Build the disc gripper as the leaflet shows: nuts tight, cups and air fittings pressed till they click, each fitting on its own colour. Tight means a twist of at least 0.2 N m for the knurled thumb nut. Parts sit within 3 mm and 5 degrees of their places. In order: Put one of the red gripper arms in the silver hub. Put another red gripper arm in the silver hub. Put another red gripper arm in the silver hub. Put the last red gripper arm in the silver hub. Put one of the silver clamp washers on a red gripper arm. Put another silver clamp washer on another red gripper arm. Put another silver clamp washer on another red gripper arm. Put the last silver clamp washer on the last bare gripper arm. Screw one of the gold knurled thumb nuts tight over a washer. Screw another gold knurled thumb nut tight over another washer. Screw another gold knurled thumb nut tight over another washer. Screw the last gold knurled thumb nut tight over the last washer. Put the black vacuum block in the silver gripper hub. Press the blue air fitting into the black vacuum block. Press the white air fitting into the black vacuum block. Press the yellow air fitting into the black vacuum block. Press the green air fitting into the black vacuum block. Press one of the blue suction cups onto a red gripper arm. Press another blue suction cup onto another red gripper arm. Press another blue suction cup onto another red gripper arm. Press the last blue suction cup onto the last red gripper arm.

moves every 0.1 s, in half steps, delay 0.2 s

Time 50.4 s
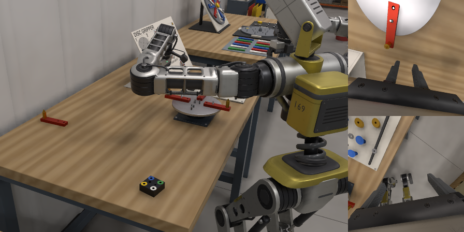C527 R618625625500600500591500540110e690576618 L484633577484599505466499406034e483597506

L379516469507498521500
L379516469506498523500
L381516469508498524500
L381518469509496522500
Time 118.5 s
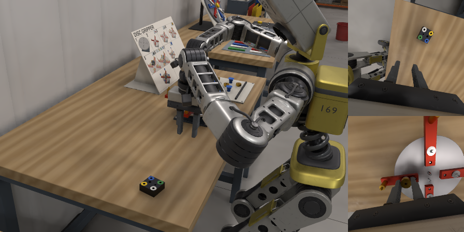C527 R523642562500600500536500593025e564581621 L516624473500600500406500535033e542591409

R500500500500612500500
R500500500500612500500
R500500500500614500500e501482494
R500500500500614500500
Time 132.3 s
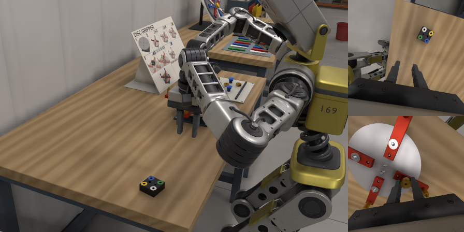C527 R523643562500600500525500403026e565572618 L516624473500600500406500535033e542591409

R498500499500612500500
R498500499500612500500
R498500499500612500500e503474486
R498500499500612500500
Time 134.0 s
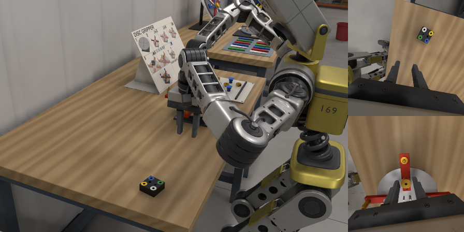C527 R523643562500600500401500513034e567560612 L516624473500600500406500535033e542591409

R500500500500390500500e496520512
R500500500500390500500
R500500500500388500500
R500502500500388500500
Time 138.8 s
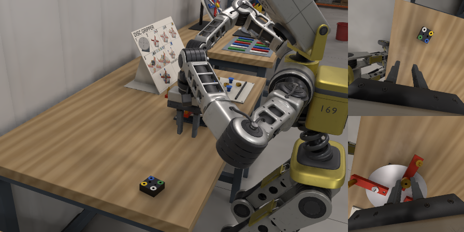C527 R523643562500600500404500471024e566564614 L516624473500600500406500535033e542591409

hold
hold
hold
R500500500500522500500
R500500500500540500500
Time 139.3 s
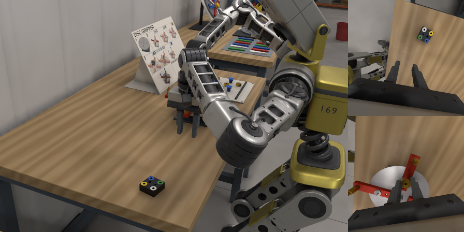C527 R523643562500600500402500480024e566563614 L516624473500600500406500535033e542591409

R500500500500546500500
R499500502500542500500
R500500500500526500500
hold
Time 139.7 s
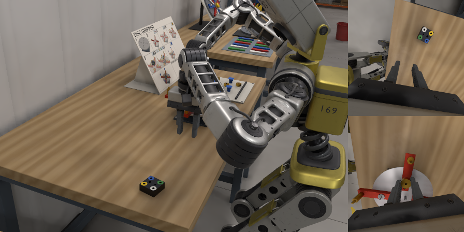C527 R523643562500600500400500501024e566562613 L516624473500600500406500535033e542591409

hold
hold
R500500500500504500500
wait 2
R500500500500504500511
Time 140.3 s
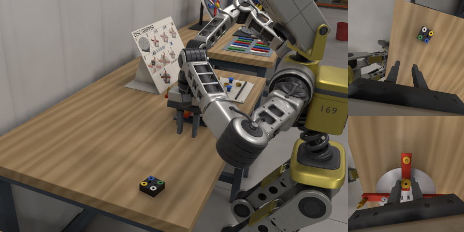C527 R523643562500600500401500512024e566561613 L516624473500600500406500535033e542591409

hold
hold
hold
R499494502
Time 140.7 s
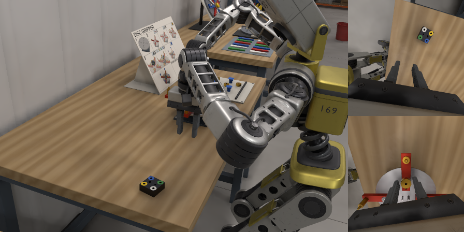C527 R523643562500600500401500513035e566561613 L516624473500600500406500535033e542591409

R501482503500498500500
R508472511500494500500e518482509
R517468524500488500500
R529472546498480499500
R540480567498472499500
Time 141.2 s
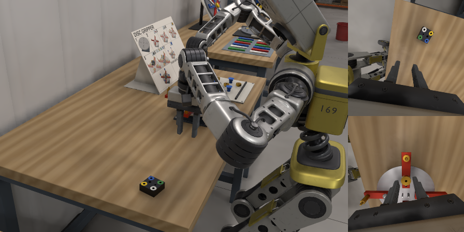C527 R523640563500600500401500511035e568559614 L516624473500600500406500535033e542591409

R554486585500464500500
R563488597502458501500
R565488602500454500500
R566490605501454498500
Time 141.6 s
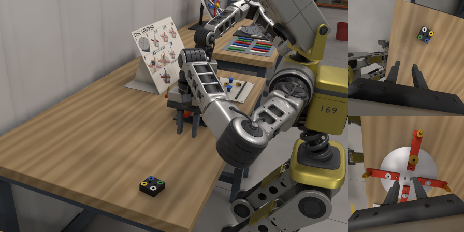C527 R532635577500600499400500491035e580559626 L516624473500600500406500535033e542591409

R568496606501454498500e610536557
R568502606501452498500
R566510605501452498500
R566520605501454498500
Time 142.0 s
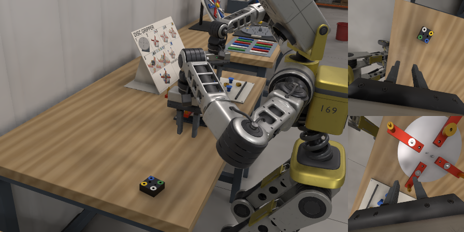C527 R546633599500600499409499458035e604565642 L516624473500600500406500535033e542591409

R567526603503456499500
R565530602502456501500
R564532604501454498500
R566532605501454498500
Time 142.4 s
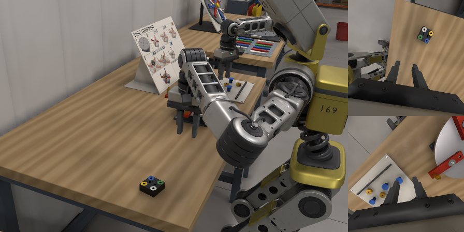C527 R560636621500600499429499430035e627581648 L516624473500600500406500535033e542591409

R565532602503456499500
R562530598503458499500
R554526588503462499500
R545522572501470498500
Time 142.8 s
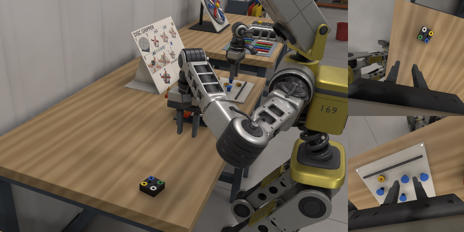C527 R574643643500600499457499410035e646596646 L516624473500600500406500535033e542591409

R529518550501480498500
R516518526501490498500
R507516513502496501500
hold
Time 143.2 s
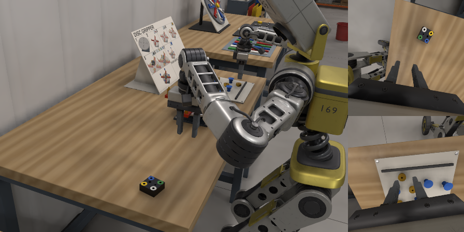C527 R584648658500600499478499402035e653602642 L516624473500600500406500535033e542591409

hold
hold
hold
hold
R496502503500488500500
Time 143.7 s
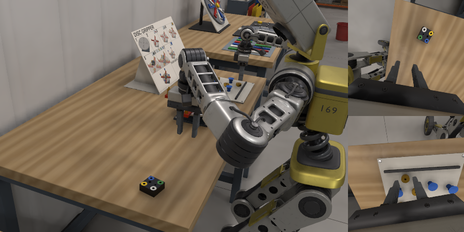C527 R585650660500600500480500402035e654603642 L516624473500600500406500535033e542591409

R493508505500478500500
R494524504500478500500
R496538503500484500500
R498540504500492500500
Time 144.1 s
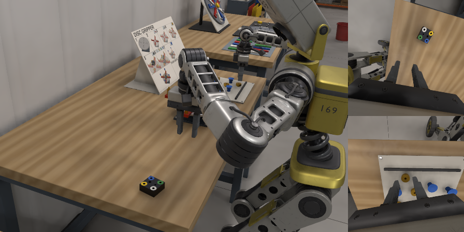C527 R583651661500600500490500400035e653602642 L516624473500600500406500535033e542591409

R499530502500498500497
R500516500
R501506498500500500468
hold
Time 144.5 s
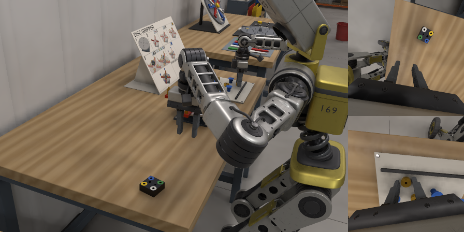C527 R583659661500600500496500400032e653601643 L516624473500600500406500535033e542591409

hold
R500500500
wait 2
R500488500
R496474498500498500500
R491456491500488500500
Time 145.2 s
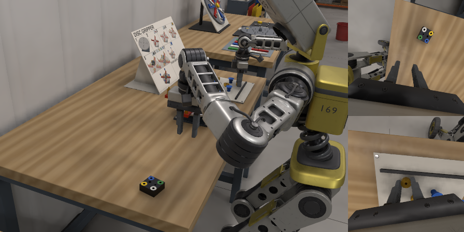C527 R583659661500600500496500400025e653601643 L516624473500600500406500535033e542591409

R484446483500476500500
R471454468500460500500
R460466455500446500500
R454474450500436500500
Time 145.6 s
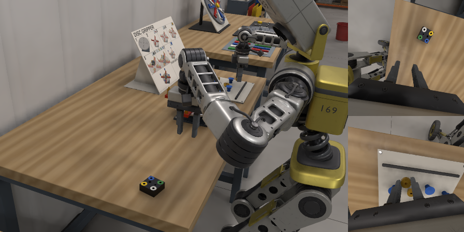C527 R582651659500600500505500400025e652600643 L516624473500600500406500535033e542591409

R451476446500432500500
R449478445498430499500
R449478445498430499500
R449476445499430502500
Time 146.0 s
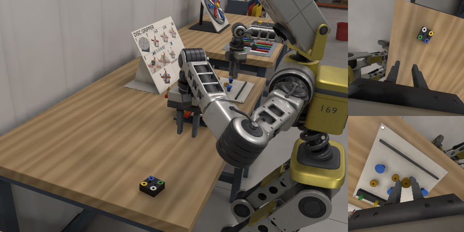C527 R572644648500600500548500412025e644595646 L516624473500600500406500535033e542591409

R450476444499430502500
R450478444500430500500e442460504
R449478445500430500500e437458500
R449476445500430500500e436462497
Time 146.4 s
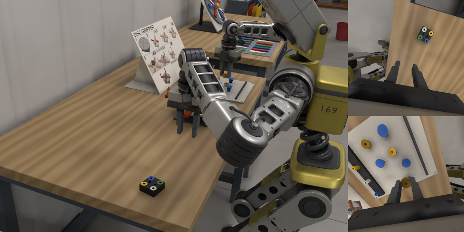C527 R561639636500600500586500449025e632588649 L516624473500600500406500535033e542591409

R449476445499430502500e434470494
R449478445497432501500e436470490
R449482445498432499500e435474487
R449486445500430500500e434478485
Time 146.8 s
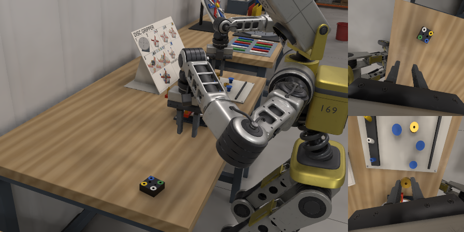C527 R550634624500600500600500500025e618579648 L516624473500600500406500535033e542590409

R449492445499430502500e436480481
R449498445499430502500e435486478
R450500444500430500500e434490476
R449502445500430500500e436490472
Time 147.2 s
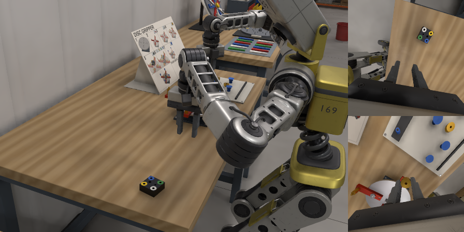C527 R539631612500600500587500550025e603574645 L516624473500600500406500535033e542591409

R449504445499430502500
R449506445499428502500
R449510445500428500500
R451510446500430500500
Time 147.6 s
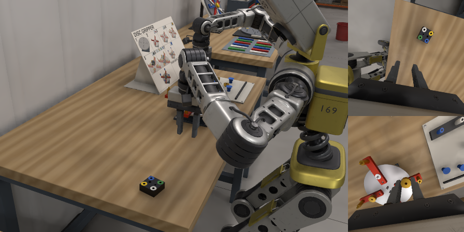C527 R528632600500600500549500587025e589572639 L516624473500600500406500535033e542591409

R453510447499434502500
R462512456499446502500
R471516468500460500500
R484520483500476500500
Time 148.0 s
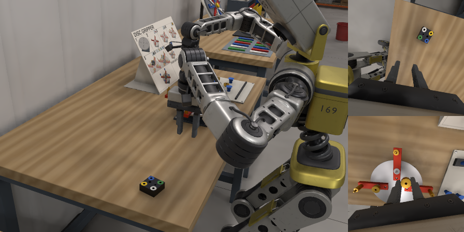C527 R517634588500600500499500600025e575575631 L516624473500600500406500535033e542591409

R492522494499488502500e492504494
R498516499
hold
hold
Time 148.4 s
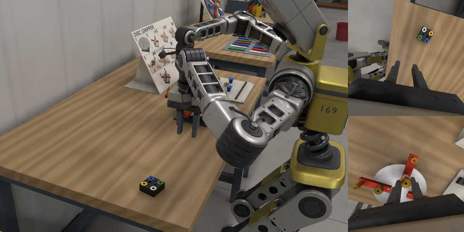C527 R513638584500600500478500598025e571577627 L516624473500600500406500535033e542591409

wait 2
R500502500
R499506497502500501500
R499510497
R501510498
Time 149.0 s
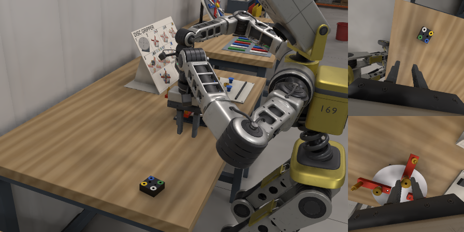C527 R513639584500600500478500598025e571577627 L516624473500600500406500535033e542591409

R502510501
R500512500
R500510500
hold
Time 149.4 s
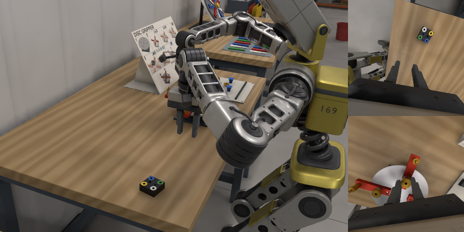C527 R513641583500600500478500598025e570578627 L516624473500600500406500535033e542591409

R500500500
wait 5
R498500499500526500500
R498500499500556500500
R500500500500582500500
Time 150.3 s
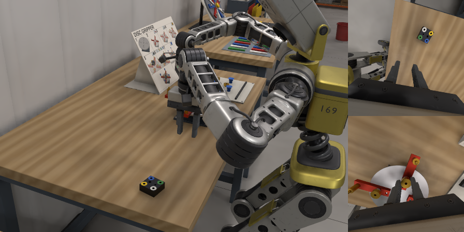C527 R513642583500600500478500598025e570578627 L516624473500600500406500535033e542591409

R500500500500600500500
R500500500500610500500e499482493
R500500500500612500500
R500500500500612500500
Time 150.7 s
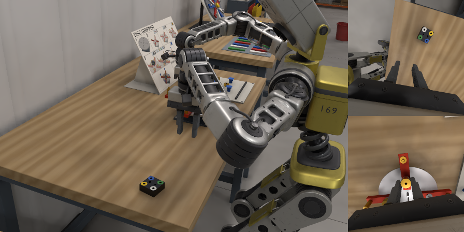C527 R513642583500600500534500594025e570577626 L516624473500600500406500535033e542591409

R500500500500612500500
R500500500500612500500
R500500500500612500500e502480492
R500500500500612500500
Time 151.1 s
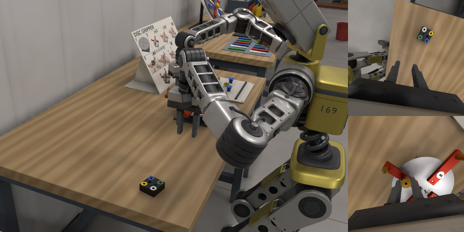C527 R513642583500600500593500538025e570574625 L516624473500600500406500535033e542591409

R500500500502612501500
R500500500502612501500
R500500500502612501500
R500500500501612503500e501476489
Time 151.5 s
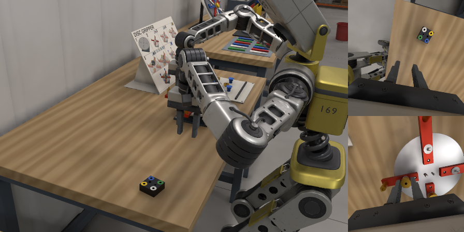C527 R513642583500600500590500456025e570570624 L516624473500600500406500535033e541591409

R500500500501612503500
R500500500502612501500
R500500500500612500500
R500498500500614500500e500476482
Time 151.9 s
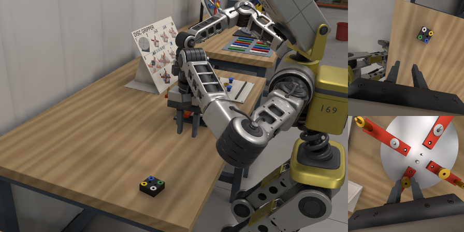C527 R513642583500600500528500404025e571566622 L516624473500600500406500535033e542591409

R500498500500612500500
R500498500500612500500e501486489
R500498500502612501500
R500498500502612501500e498500499
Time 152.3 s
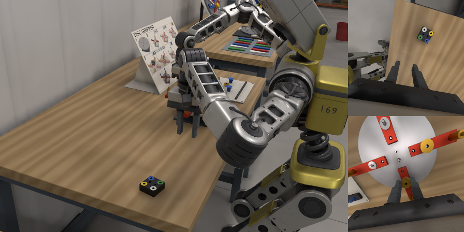C527 R513642583500600500447500415025e571562619 L516624473500600500406500535033e542591409

R498498499500612500500
R498498499499612502500e501502503
R498498499499610502500
R500498500499592502500
